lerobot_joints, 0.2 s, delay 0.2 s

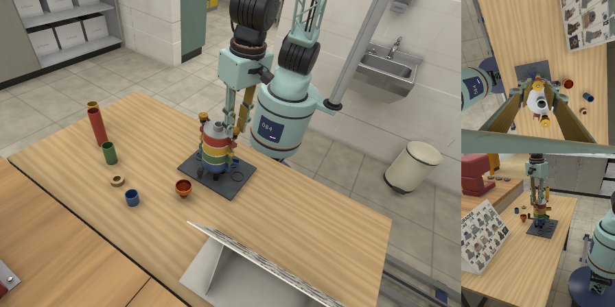R joints -2 14 127 0 39 -70, 560 21 272, 0 0 -100, 95 -32 0, 38. Torso joints 83. Base. Camera 1129 304 774, -64 -32 -70, -54 83 11
{"j1.pos": -2.1, "j2.pos": 14.2, "j3.pos": 127.2, "j4.pos": 0.4, "j5.pos": 38.7, "j6.pos": -69.8, "grip.pos": 21, "t1.pos": 82.9, "forward.pos": 0.0, "left.pos": 0.0, "turn_left.pos": 0.0}

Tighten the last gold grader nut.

{"j1.pos": -2.0, "j2.pos": 14.0, "j3.pos": 127.4, "j4.pos": 0.5, "j5.pos": 38.3, "j6.pos": -107.0, "grip.pos": 22, "t1.pos": 83.0, "forward.pos": 0.0, "left.pos": 0.1, "turn_left.pos": 0.0}
